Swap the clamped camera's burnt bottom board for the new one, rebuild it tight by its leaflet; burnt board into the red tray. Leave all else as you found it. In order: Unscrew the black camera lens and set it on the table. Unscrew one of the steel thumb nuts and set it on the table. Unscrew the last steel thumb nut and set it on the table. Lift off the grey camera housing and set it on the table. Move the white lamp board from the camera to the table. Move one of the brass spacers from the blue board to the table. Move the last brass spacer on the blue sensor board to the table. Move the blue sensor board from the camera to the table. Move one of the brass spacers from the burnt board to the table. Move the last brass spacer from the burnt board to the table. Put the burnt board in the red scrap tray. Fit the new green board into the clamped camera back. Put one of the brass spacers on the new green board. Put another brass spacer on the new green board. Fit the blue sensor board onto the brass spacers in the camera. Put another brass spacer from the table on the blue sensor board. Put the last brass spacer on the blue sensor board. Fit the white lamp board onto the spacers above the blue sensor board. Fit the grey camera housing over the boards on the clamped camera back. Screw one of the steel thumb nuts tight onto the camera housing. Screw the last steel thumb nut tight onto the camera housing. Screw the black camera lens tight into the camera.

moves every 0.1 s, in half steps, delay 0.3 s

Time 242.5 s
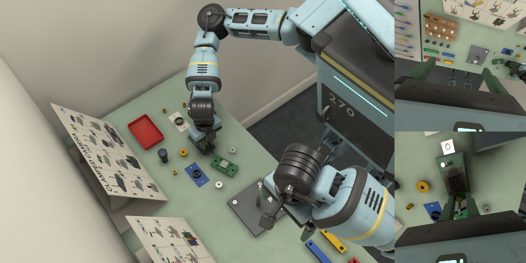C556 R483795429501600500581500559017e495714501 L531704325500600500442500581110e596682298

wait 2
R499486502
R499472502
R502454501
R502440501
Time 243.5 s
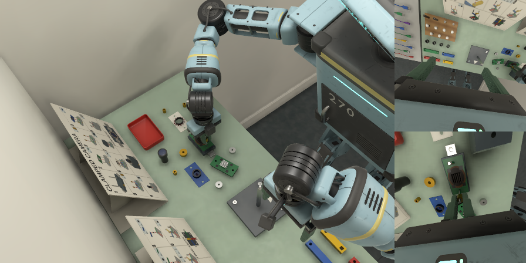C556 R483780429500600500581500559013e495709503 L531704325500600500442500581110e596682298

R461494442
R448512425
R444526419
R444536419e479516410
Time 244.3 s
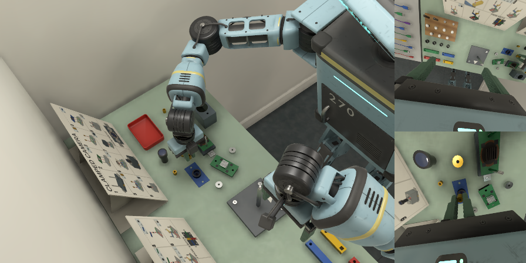C556 R465785403501600501581499559013e488712477 L531704325500600500442500581110e596682298

R487564483
R496542494
R497526501
R500516500
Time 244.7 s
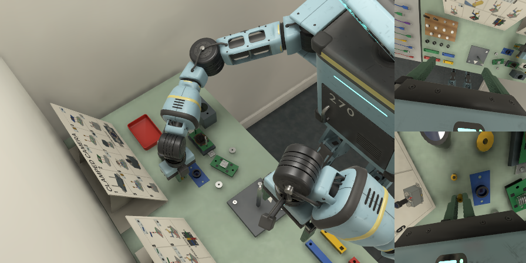C556 R460798396501600501581499559013e489720463 L531704325500600500442500581110e596682298

R500508500
hold
hold
hold
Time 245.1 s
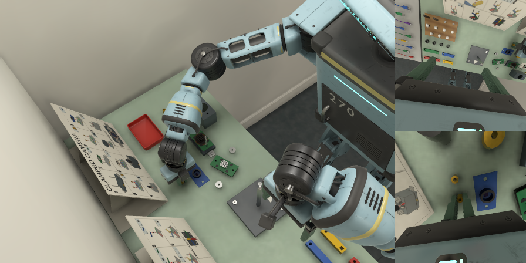C556 R460802396500600500580500559013e489722463 L531704325500600500442500581110e596682298

hold
R499502502
hold
hold
R499502502500500500513
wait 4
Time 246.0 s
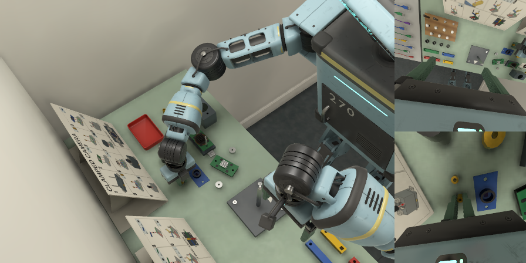C556 R460802396500600500580500559022e489722463 L531704325500600500442500581110e596682298

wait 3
R499498497
hold
R501498498
hold
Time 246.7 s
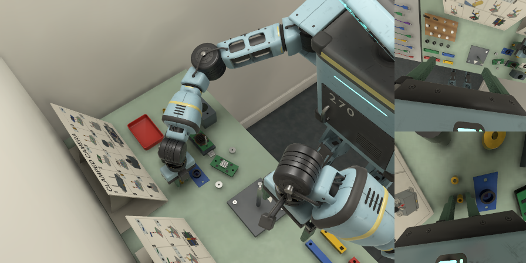C556 R460802396500600500580500559026e489722463 L531704325500600500442500581110e596682298

hold
R500482500
R501460504500500500512
R508438520
R518426540e493458557
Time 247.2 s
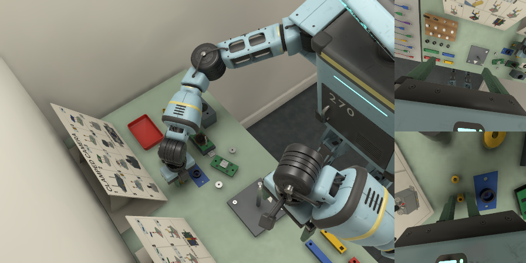C556 R460801396500600500580500559026e489721463 L531704325500600500442500581110e596682298

R527430562e497458580
R533442580e505466593
R540456590e514474600
R541460595e524474602
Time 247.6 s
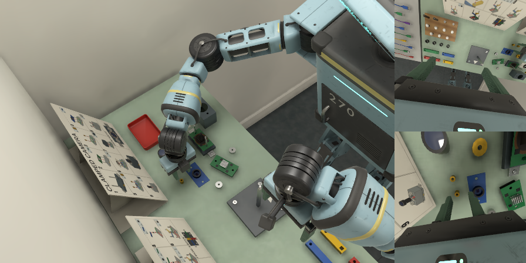C556 R462787402500600500580500559038e488713475 L531704325500600500442500581110e596682298

R542472597
R541484595
R535504576
R523520550
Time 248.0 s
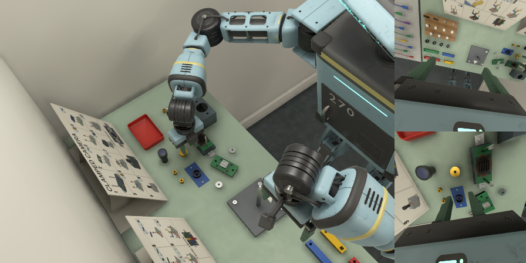C556 R472776424500600500581501559038e493707498 L531703325500600500442500581110e596681298

R510546527
R504568508
R500572500
R498562499
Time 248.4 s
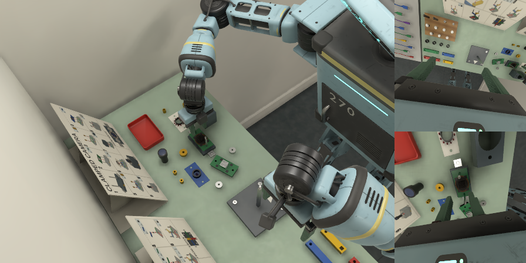C556 R477779436500600500581500559038e498707509 L532704325500600500442500581110e596682298

R500542500
R502522501
R500508500
hold
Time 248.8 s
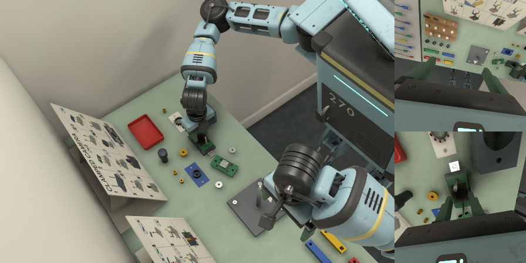C556 R477793436501600500580499559038e497712506 L531704325500600500442500581110e596682298

hold
R500500500500500500473
hold
hold
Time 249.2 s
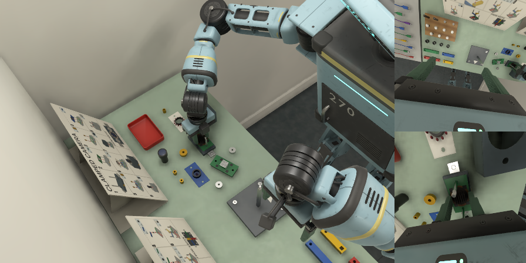C556 R478795436501600500581500559038e497713506 L531704325500600500442500581110e596682298

hold
hold
hold
R500486500
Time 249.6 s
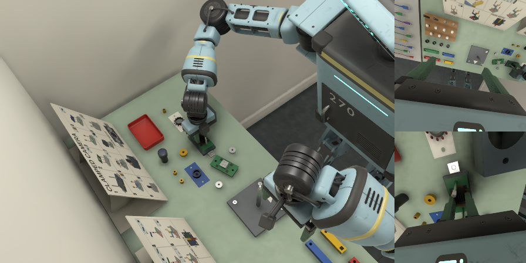C556 R477795436501600500581500559023e497713506 L531704325500600500442500581110e596682298

R500470500
R500454500e501478509
R500440500
R500434500
R497436501
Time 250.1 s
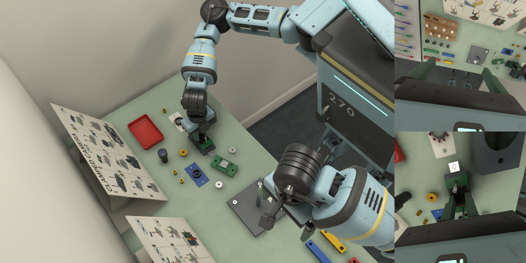C556 R477789436500600500581500559023e498710507 L531704325500600500442500581110e596682298

R483444505
R465452509
R438466514
R417482520
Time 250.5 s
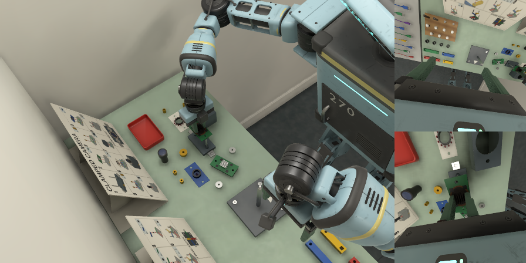C556 R476775437500600500581500559023e498706509 L532704325500600500442500581110e596682298

R405494522
R405502522
R406510520e483500469
R406518520e482502462
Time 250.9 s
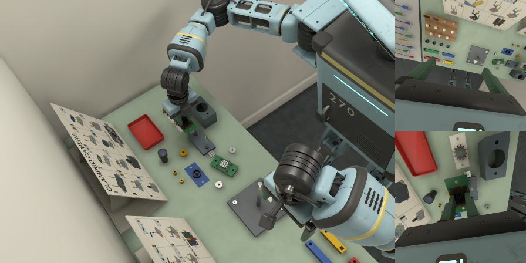C556 R459770441501600500581499559023e497705507 L531704325500600500442500581110e596682298

R407526523e480510455
R412536522e480516448
R424548518
R438554514
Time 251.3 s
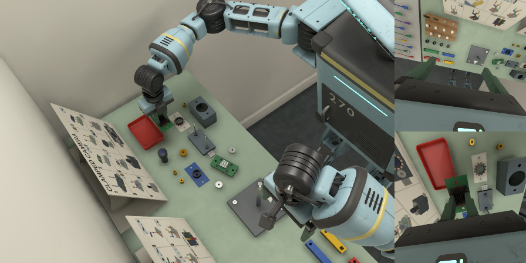C556 R436775446501600500581499559023e493706498 L531704325500600500442500581110e596682298

R461544508
R484534503
R495518502
hold
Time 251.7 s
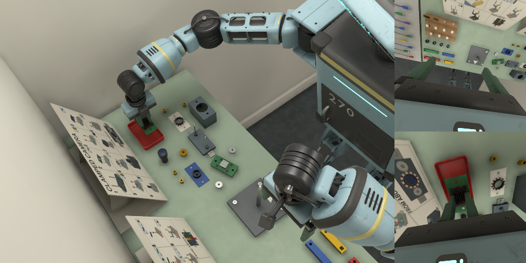C556 R425784448501600500581499559023e489711487 L531704325500600500442500581110e596682298

hold
hold
hold
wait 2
R500508500
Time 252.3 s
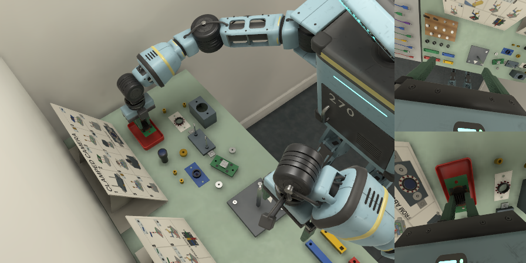C556 R424786449500600500581500559023e489712486 L531704325500600500442500581110e596682298

R497518501
R495530502
R495538502
R497544501
R498546499
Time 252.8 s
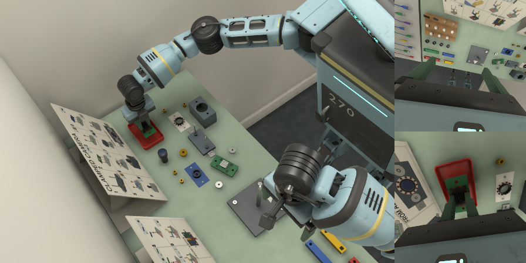C556 R424790449500600500580500559023e489714484 L531704325500600500442500581110e596682298

R500534500
R500520500
R499508502
R500504500
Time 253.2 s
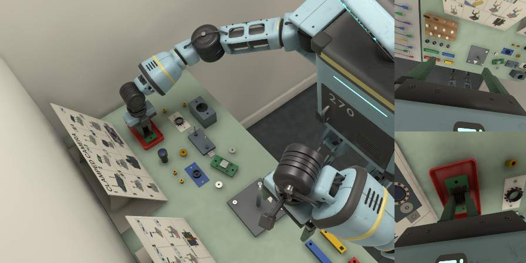C556 R423799449500600500580500559023e489719480 L531704325500600500442500581110e596682298

hold
hold
R500502500498500499510
R500500500
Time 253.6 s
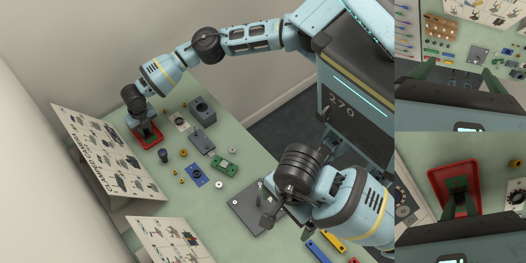C556 R423800449500600500581500559023e490720479 L532704325500600500442500581110e596682298

hold
hold
hold
hold
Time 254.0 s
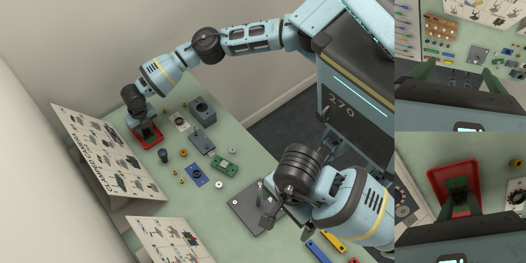C556 R423800449500600500580500559033e490720480 L531704325500600500442500581110e596682298

R500492500
R500480500
R500462500
R503448499500500500505e498468518
R519436490500496500500
R538436482500492500500
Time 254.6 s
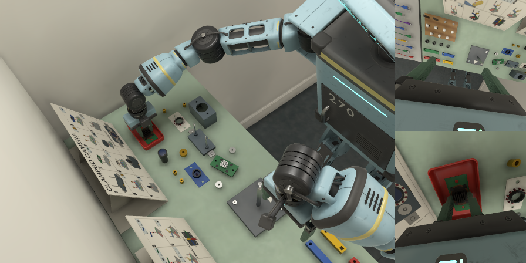C556 R423797449500600500581500559033e489718482 L531704325500600500442500581110e596682298

R562448469503490499500
R577456457501490498500
R587468452500490500500
R592478450500490500500
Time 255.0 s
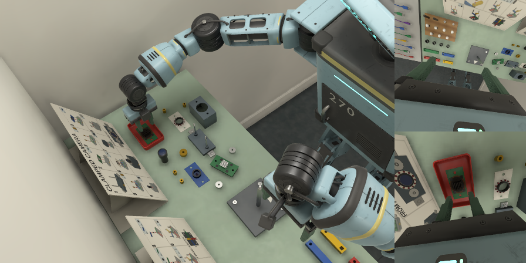C556 R431783445500600500577500563038e491710491 L531704325500600500442500581110e596682298

R590484449499488497500e505488517
R593488448499488497500e502490507
R593494448501490498500e500498500
R593498448500490500500e496502492
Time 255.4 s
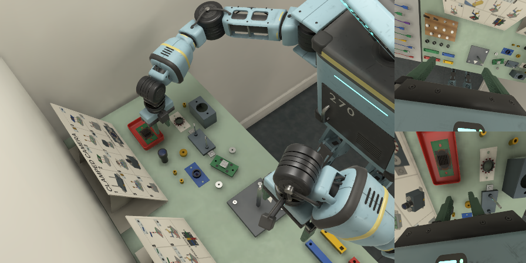C556 R451777434500600500572500569038e493707498 L531704325500600500442500581110e596682298

R594506448500488500500e493504483
R592508450501488498500
R590514449499490497500
R589524451499490497500
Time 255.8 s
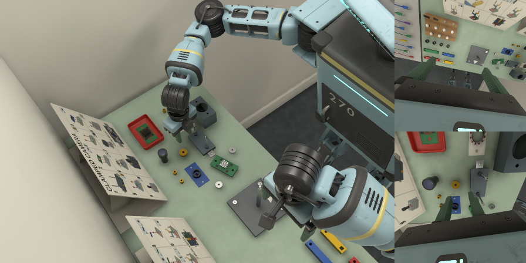C556 R469776424500600500567500574038e492707496 L531704325501600500442500581110e596682298

R582534455500488500500
R571544461500490500500
R547544476500494500500
R520532490500496500500
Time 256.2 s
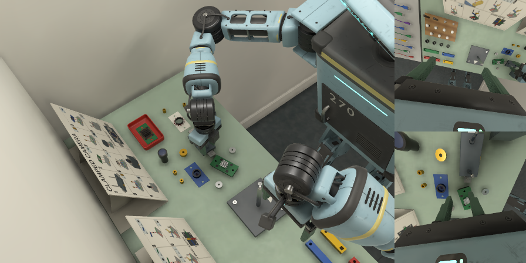C556 R489780414500600500560500580038e490711488 L531704325500600500442500581110e596682298

R505518498
hold
hold
hold
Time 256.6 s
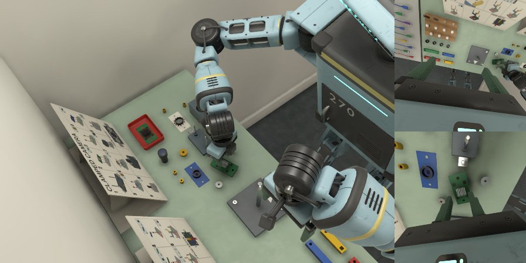C556 R498789409500600500557500582038e490716484 L531704325500600500442500581110e596682298

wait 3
R500516500500498500500
R502534501e499508496
R501542503500498500500
R499536502500498500500
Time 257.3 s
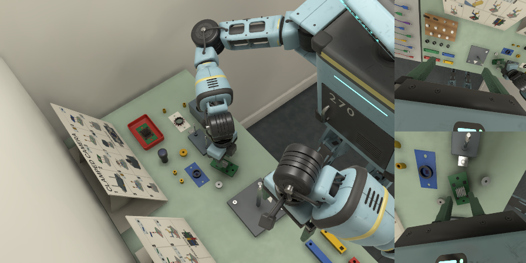C556 R498790409500600500556500583038e490716484 L531704325500600500442500581110e596682298

R501522503
hold
hold
R500500500500498500473
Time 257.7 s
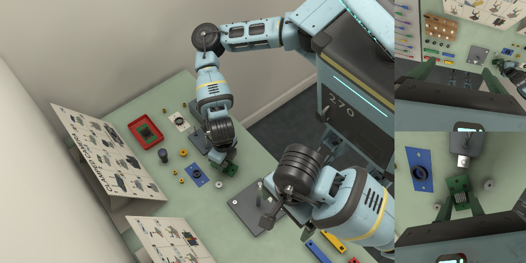C556 R498797410500600500555500584038e490719483 L531704325500600500442500581110e596682298

hold
hold
hold
hold
